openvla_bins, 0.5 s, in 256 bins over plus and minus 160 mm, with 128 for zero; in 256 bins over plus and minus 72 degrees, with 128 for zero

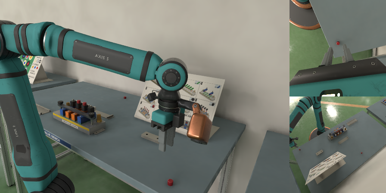R 68 150 636, -4 95 32, 65 -22 73, 32. Camera 469, 4 -95 -31

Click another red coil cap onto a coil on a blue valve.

132 183 137 128 129 128 74
